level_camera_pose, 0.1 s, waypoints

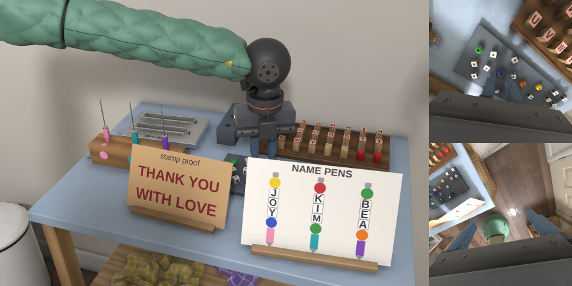R 357 225 442, 0 100 0, 85 0 -52, 110. L 80 505 723, 0 100 0, 100 0 9, 21. Camera 553, -2 54 84, 100 3 0
R589556361500600500585500448110 L520626431500600500600500509021

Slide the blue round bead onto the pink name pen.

L520627431
